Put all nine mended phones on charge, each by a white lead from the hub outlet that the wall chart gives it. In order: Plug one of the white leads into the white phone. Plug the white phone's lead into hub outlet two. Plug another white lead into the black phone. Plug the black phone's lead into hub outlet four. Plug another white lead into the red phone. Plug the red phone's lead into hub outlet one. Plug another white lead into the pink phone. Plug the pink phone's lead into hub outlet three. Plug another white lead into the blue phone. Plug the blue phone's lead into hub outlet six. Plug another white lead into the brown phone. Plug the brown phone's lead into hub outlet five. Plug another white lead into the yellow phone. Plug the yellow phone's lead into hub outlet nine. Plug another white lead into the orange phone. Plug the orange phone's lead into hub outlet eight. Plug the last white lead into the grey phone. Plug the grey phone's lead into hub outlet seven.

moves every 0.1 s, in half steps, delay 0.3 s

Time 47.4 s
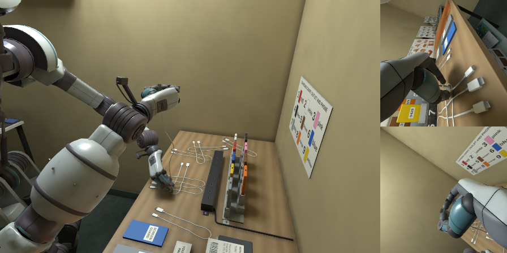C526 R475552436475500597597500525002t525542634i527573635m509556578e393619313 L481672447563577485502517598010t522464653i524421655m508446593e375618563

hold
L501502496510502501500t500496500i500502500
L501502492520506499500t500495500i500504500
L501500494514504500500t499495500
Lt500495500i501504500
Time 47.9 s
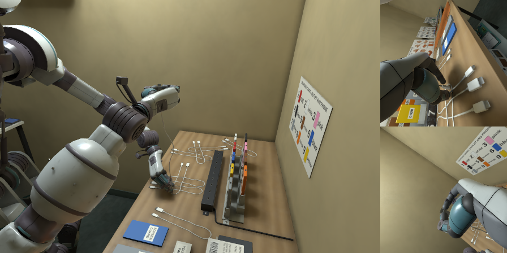C526 R475552436475500597597500525002t525542634i527573635m509556578e393619313 L481672447562577487503514599009t522463653i524422655m508446593e376619563

Lt500496500i501504500
Lt500496500i500504500
Lt500496500i500504500
Lt500496500i500504500
Lt500499500i500501500
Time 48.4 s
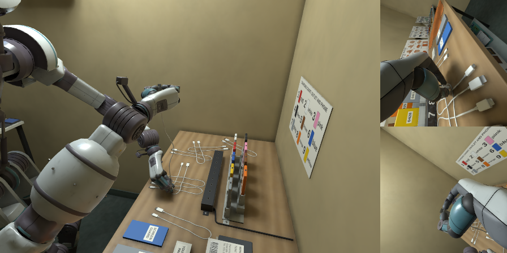C526 R475552436475500597597500525002t525542634i527573635m509556578e393619313 L481672446562578490505508600000t522455653i524428655m508446593e378619561

Lt501496498i501504498m500500499
L500500500t501492497i502508497m500501496
Lt501490497i502510497
Lt500490497i501510497m500500496
Lm500500496
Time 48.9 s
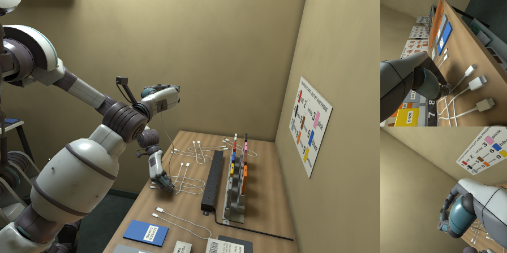C526 R475552436475500597597500525002t525542634i527573635m509556578e393619313 L481672446562578490505508600000t522453653i525430654m508446592e378619561

Lt501490497m500500496
R505496503500504500500 L500490500500496500500t501487496i502512496m500500496
R509488507500512500500 L500476498500490500500i502513496m500500496
R518476514498522500500 L499454496498480500500m500500496
R527466522498532500500 L501432496498468500500i502513495m501500496
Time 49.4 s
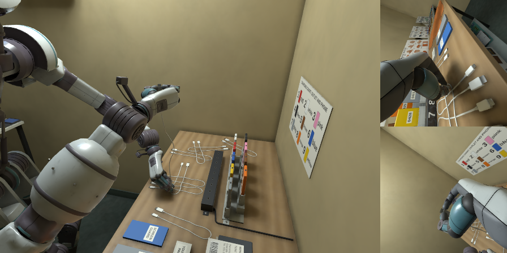C526 R475552436476500597597500524002t525542634i527573635m509556578e393619314 L481672446562578491504508600000t521453653i524431655m508446585e378619561

R541454532500538500500 L511416504496458503500
R554448541500544500500 L525410517496452503500m500499498
R570444548500542500500t502508496 L543416534496450501500
R579446555500536500500 L564428551496450501500
R583448559500530500500 L576440562496450501500
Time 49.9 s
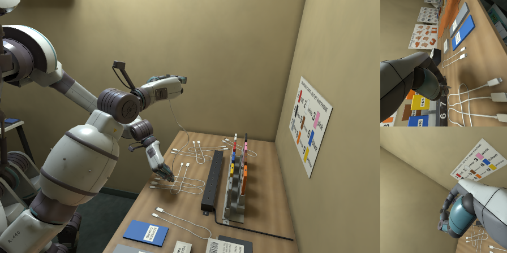C526 R486541443505500600600500495002t524542634i527572635m509556578e402624328 L484653448560579508473511596000t521453653i525431654m509446580e372629552

R585448558498528500500 L582446565496452501500
R587450558498526500500 L584448567498454500500
R587450558500526500500e570452589 L587446568498454500500
R588456562500526500500e573434554 L587452570498454500500
R588462562500524500500e574422536 L589458570498458500500
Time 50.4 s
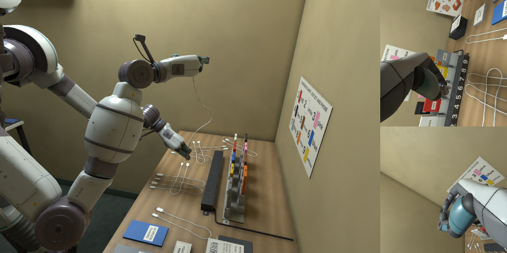C526 R509527458532500595595500468002t525542634i528572635m509556578e423621362 L503636465550581529434514574000t521453653i525431654m509445579e380633539

R588476566500522500500e567420529 L589472572498464502500
R589482572500518500500e564410521 L590482574498468500500
R590490578500516500500e562404521 L590490576498472498500
R590500578498516500500e555406530 L590496576500474500500
R592504578498514500500e541428559 L590498576500476500500
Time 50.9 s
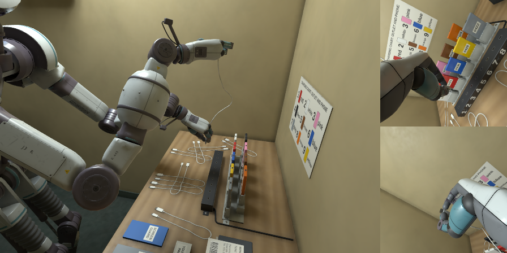C526 R534518475549499587587500451002t525542634i528572635m509556578e442600372 L527627486535583543412515545000t521453653i525431654m509445579e396628529

R592498576500514500500e527446587 L592496576500476498500
R585506570500512500500e518458594 L587502570500478498500
R580506561500510500500e512460585 L583504557498484498500
R569510543500508500500e508464566 L571506540500490498500
R554514522 L556508522500494498500
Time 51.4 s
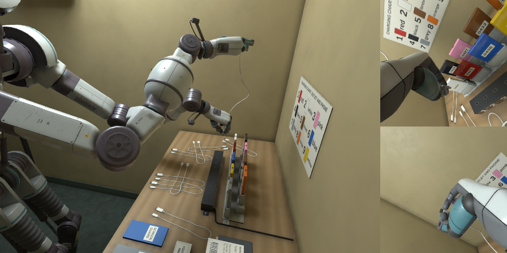C526 R559518496559499581581500441002t525542634i528572635m509556578e452582389 L550628506523584548404514522000t521453653i525431654m509445579e411618524

R538512509 L540508508
R524508501 L523506503502500498500
R512504500 L512502500
hold
R500502502498502500500
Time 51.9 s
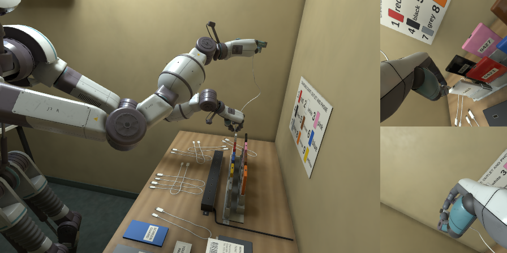C526 R573520503562499579579500438002t525542634i528572635m509556578e453575400 L564630513521585549402514517000t521453653i525431654m509445579e420610519

hold
R500500500
L500500500t502486496i502512496m500499499
hold
hold
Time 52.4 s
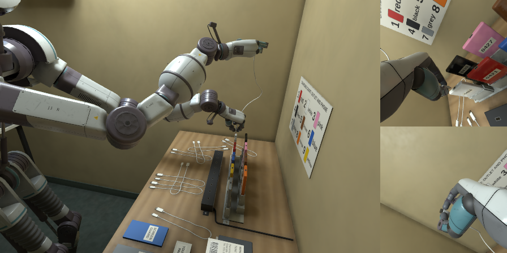C526 R573521503562500578578500438002t525542634i528572635m509556578e453575400 L564630513521584549403515517000t521453653i525431654m509445579e420610519

hold
L500504500496498501500
L500510498492496503500
L500512498492496503500
L502510498492498503500
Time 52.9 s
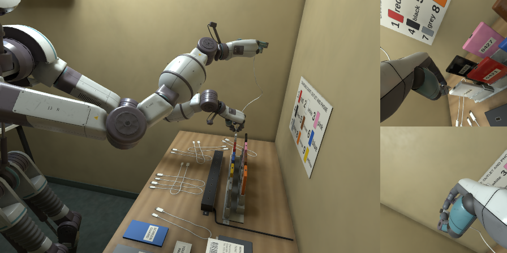C526 R573520503562500578578500438002t525542634i528572635m509556578e453575400 L564630513521585548402515516000t521452653i524430655m509444578e420610519

L503508504494498503500
L503506508496498501500
L505504507
L505504505
L503504504
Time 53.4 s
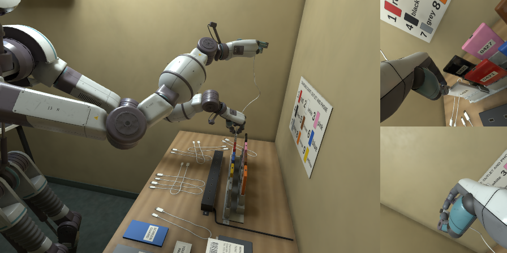C526 R573520503562500578578500438002t525542634i528572635m509556578e453575400 L565633513518588544402513513000t521452653i524430655m509444578e421610518

L503504504
L503504504
R500500500 L500504502504500499500
L497506496516500496500
L497508492525500492500
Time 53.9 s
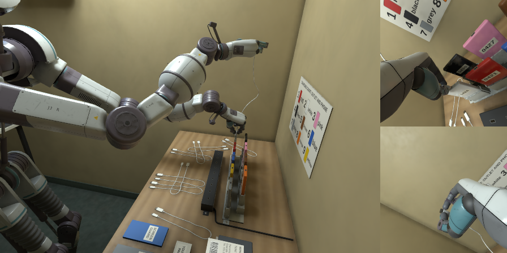C526 R573520503562500578578500438002t525542634i528572635m509556578e453575400 L565634514518588543402514513000t521452653i524430655m509444578e421609518

L496510488527500492500
L497510490523500495500
L497510494516500496500
hold
hold
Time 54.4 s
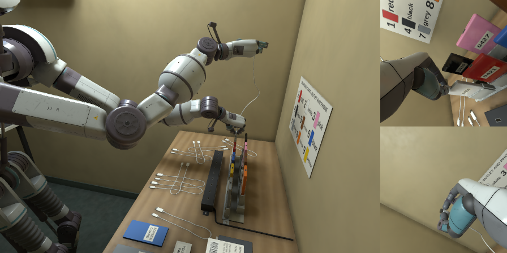C526 R573520503562500578578500438002t525542634i528572635m509556578e453575400 L565634512522578559403516516000t521452653i524430655m509444578e420612516

hold
hold
hold
L500504502500494500500t503487495i503514495
L498504502500490498500t503486495i503515495
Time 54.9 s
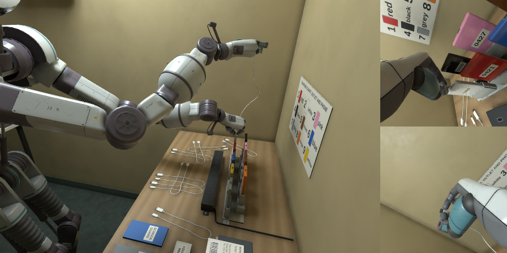C526 R573521503562500578578500438002t525542634i528572635m509556578e453575400 L565634512523576561403517516000t521452653i524430655m509444578e419612516

L496506501499492496500i502515494
L496508499
L497508496
L499510496500500498500
L500510498
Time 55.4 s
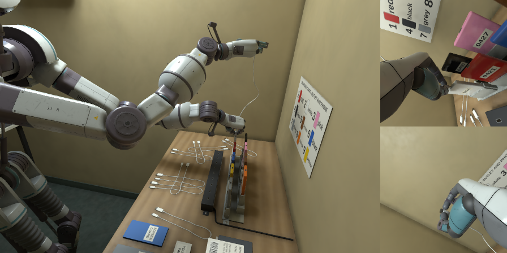C526 R573521503562500578578500438002t525542634i528572635m509556578e453575400 L564634512522575562402519511000t521451653i524430655m509444578e419613515

Rt501509496i501493497 L498510502
L498510502498498500500
hold
hold
hold
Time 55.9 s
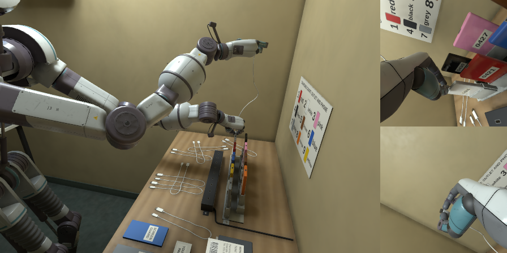C526 R573520503562500578578500438002t525542634i527573635m509556578e453575400 L564634512523575562403521510000t521451653i524430655m509444578e418614515

L500514500500498500500t504483494i503519493
L498516500500496498500t504482493i504520492
L498520500499494496500
L498522500499496496500i504521492
L496522501500498498500
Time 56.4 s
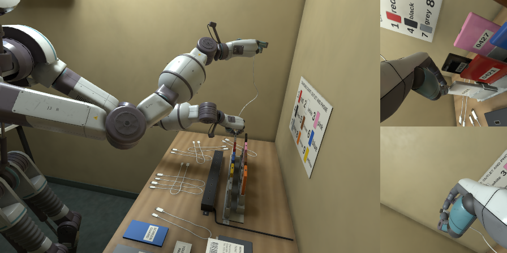C526 R573520503562500578578500438002t525542634i527573635m509556578e453575400 L564635512523575562403522509000t520451652i524430655m509444578e418614514

L496522503500498500500
L498520502
L499520504t505485494
L501520508
L501520510
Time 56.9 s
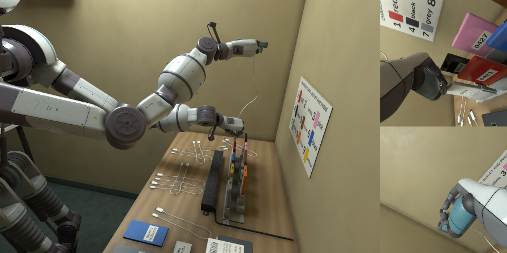C526 R573520502562500578578500438002t525542634i527573635m509556578e453575400 L563636511524574562404525506000t518448651i526429655m509444578e417615513

hold
L499516504
hold
hold
L499508504500500500500t506488496i501520492
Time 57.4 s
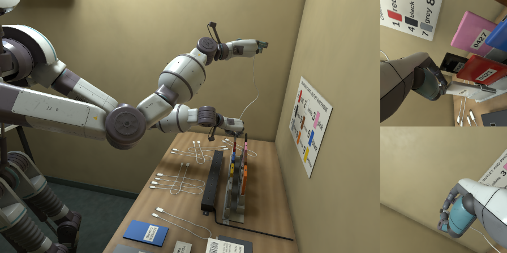C526 R573520502562500578578500438002t525542634i527573635m509556578e453575400 L564637512524575562403525506000t517447650i526429655m509444578e417616513

L498502502t506492498i501516494
L498500502t506494499i501513496
Lt505495499i501511496
Lt505496499i500509497
Lt504497499i500508497
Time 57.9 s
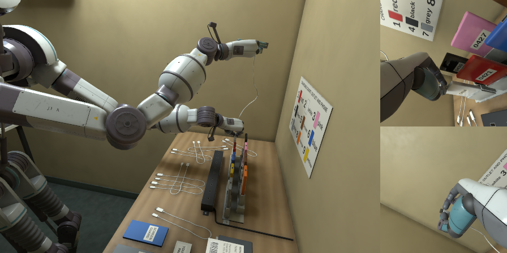C526 R573520503562500578578500438002t525542634i527573635m509556578e453575400 L563637512524574562404526506000t517449651i525429655m509444578e417616513

Li501507498
Lt504497499i501506498m500500501
hold
Lt503497500i501505499m500501502
Lt502496500
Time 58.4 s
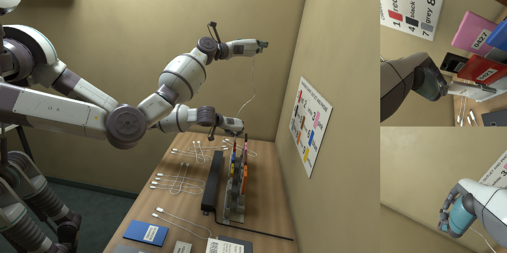C526 R573520503562500578578500438002t525542634i527573635m509556578e453575400 L563637512524574562404526506000t518452652i524429655m509444579e417616513

Lt501497500i500504499
Lt500499499i500501499m500499500
Lt500500499i500500499m500499499
Lt500501500
L500502500t500501500i500499500
Lt501502500
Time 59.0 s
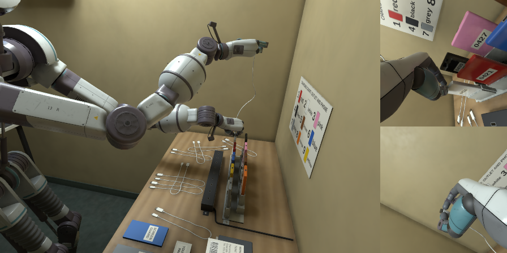C526 R573520503562500578578500438002t525542634i527573635m509556578e453575400 L563637512524574562404526506000t519452652i524428655m509444580e417616513

Lt500504500i499497500
Lt501506500i499495500m500501503
Lt501506501m500500505
Lt502504501m500501509
Lt502503501m500500505
